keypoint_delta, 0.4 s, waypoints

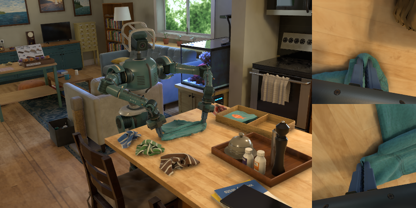R -11 819 1740, 22 97 11, 86 -25 45, 3. L 283 822 1935, -18 97 -14, 59 -1 -81, 6. Base. Camera 843, -2 33 94, 100 5 0

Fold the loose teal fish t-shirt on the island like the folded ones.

R499500499475506487522494512 L499502499518500479486500525 B500500500
